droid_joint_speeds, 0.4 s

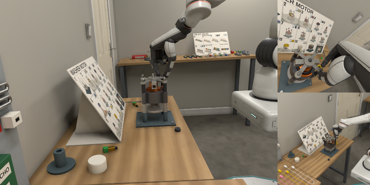R joints -5 -15 134 -57 44 62, 512 -45 994, 4 -5 -100, 80 -60 6, 6, tips 21 47 176, 22 87 178, 9 62 106, -14 57 94, -30 55 84. Torso joints 470. Base. Camera 599 871 1165, 2 -96 -27, -100 0 -6

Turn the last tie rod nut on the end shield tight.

[0.00, 0.00, 0.00, 0.00, 0.00, 0.00, 0.99, 0.000, 0.008, 0.000, 0.001, -0.011, 0.000, 0.000, 0.000, 0.000, 0.000, 0.000, 0.000, 0.000, 0.000, 0.000, 0.000, 0.000, 0.000, 0.000]
